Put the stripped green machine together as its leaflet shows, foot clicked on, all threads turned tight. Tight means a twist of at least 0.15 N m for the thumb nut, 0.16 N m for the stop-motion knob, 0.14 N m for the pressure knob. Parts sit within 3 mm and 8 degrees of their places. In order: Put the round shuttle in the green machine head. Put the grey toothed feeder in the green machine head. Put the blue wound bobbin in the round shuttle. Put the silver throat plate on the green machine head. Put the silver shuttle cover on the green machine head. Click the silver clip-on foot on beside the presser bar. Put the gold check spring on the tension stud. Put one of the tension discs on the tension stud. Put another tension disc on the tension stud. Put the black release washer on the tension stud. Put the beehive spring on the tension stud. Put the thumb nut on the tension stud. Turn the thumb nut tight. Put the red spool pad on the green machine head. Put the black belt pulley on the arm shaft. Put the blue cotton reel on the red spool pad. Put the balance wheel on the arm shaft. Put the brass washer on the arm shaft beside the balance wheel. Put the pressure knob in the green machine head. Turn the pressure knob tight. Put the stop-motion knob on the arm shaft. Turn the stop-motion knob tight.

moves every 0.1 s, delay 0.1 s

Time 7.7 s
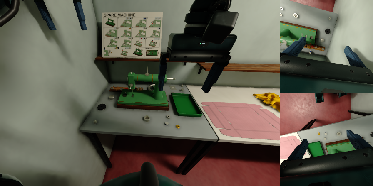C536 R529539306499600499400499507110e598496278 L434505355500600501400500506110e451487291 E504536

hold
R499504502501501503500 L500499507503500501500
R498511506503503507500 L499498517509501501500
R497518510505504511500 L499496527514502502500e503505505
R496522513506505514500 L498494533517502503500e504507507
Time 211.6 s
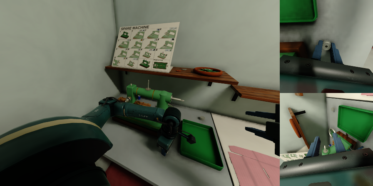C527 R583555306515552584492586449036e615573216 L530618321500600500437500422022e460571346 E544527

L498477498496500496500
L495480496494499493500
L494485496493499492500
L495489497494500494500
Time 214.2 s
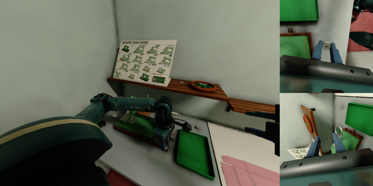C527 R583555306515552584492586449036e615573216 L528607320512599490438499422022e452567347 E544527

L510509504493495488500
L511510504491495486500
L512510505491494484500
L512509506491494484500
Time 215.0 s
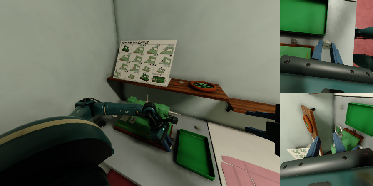C527 R583555306515552584492586449036e615573216 L537614324550583474451503413022e434570341 E544527

L508507507492492484500
L506506508492491485500
L505505508493491485500
L504505509493490485500
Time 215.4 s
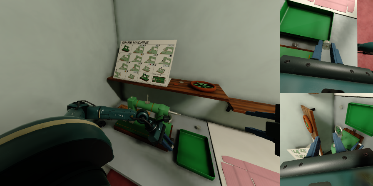C527 R583555306515552584492586449036e615573216 L540617327568568472460503408022e427572337 E544527

L503503510493489486500
L501502511494488487500
L499500512495487488500
L496499514495486488500
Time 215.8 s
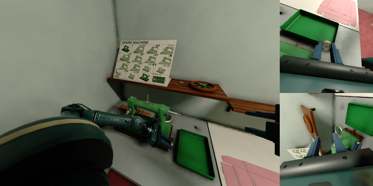C527 R583555306515552584492586449036e615573216 L541619331586547479476500403022e422573334 E544527

L493497515496485489500
L490497516496484490500
L487495516497484491500
L483495517497483492500
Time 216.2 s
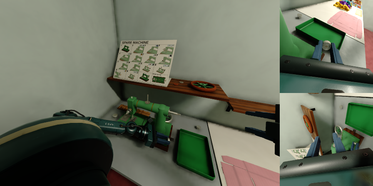C527 R583555306515552584492586449036e615573216 L538618338595532497498496400022e416578326 E544527

L478495517498482492500
L474494516498482492500
L471493516499482493500
L469492516499482494500
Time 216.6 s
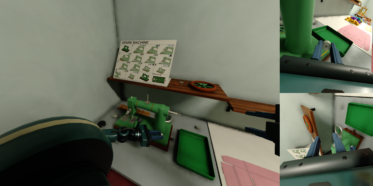C527 R583555306515552584492586449036e615573216 L529616344596521520522492403022e407586310 E544527

L467492515499482494500
L466491514499482494500
L463490514499482494500
L462489513500482494500
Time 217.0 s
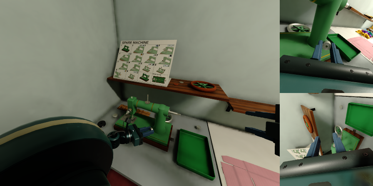C527 R583555306515552584492586449036e615573216 L515613350589513544545487412022e401592290 E544527

L462489512500482495500
L463489512500482495500
L463488511500482495500
L462488510500481495500
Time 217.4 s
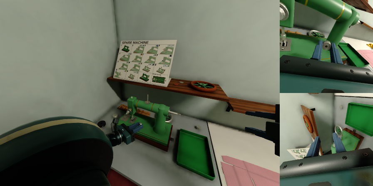C527 R583555306515552584492586449036e615573216 L499608355576507565565482426022e401595270 E544527

L462487509500481495500
L465487509500482495500
L469487508500483495500
L475488507500485496500
